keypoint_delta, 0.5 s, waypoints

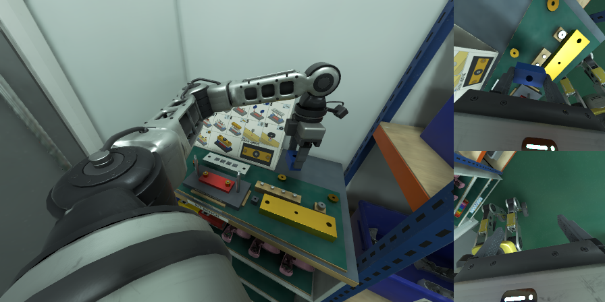R 294 198 -257, 0 100 0, 53 0 -85, 110. L 199 270 352, 1 100 1, -9 1 -100, 58. Base. Head 58 35. Camera 1251, 0 58 82, 100 0 0

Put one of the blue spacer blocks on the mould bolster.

R500500500 L339505482474499515523501480 B500500500 E499500
